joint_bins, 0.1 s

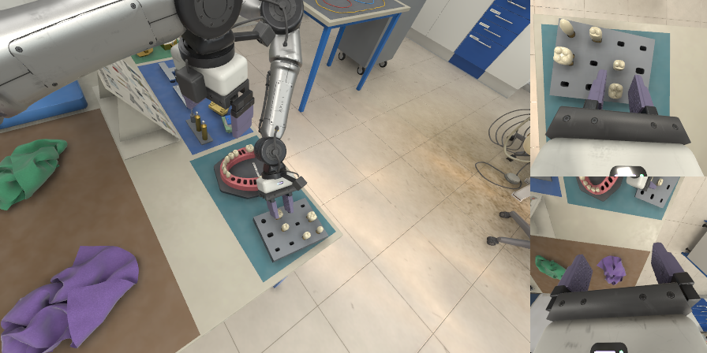R joints 92 12 -78 88 -88 96 -18, 519 39 400, 2 11 -99, 100 8 3, 94. L joints 84 25 -130 80 18 -23 -83, 654 144 73, 64 -28 -71, -40 -92 1, 36. Torso joints 441. Base. Camera 761 -172 676, -29 50 -82, 75 65 13

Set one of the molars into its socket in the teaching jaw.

128 128 128 128 128 128 128 255 125 127 129 125 126 129 128 1 128 128 128 128
